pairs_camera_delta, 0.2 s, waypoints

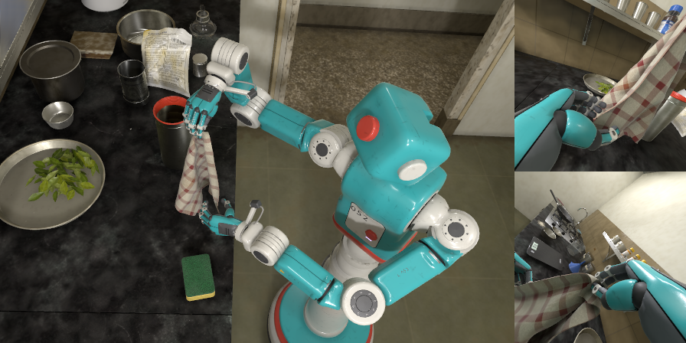R -112 -77 895, -27 85 45, -37 34 -87, 0, tips 11 34 79, 15 40 83, 3 37 82, -8 33 81, -18 35 72. L -91 69 988, -27 -59 76, 96 -18 21, 27, tips 10 -13 82, 14 -50 83, 3 -51 83, -8 -52 80, -19 -53 72. Camera 1004, 7 -59 -80

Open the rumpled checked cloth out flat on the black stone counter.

R: position x=+0 y=+0 z=+0 thumb thumb_x=+2 thumb_y=+14 thumb_z=-9 index index_x=-2 index_y=-14 index_z=-6 middle middle_x=+0 middle_y=-4 middle_z=-2 ring ring_x=+0 ring_y=+0 ring_z=+0 little little_x=+0 little_y=+0 little_z=+0 | L: position x=+0 y=-1 z=+1 grip=+3 thumb thumb_x=+0 thumb_y=+3 thumb_z=+0 index index_x=+0 index_y=-1 index_z=+0 middle middle_x=+0 middle_y=+0 middle_z=+0 ring ring_x=+0 ring_y=+0 ring_z=+0
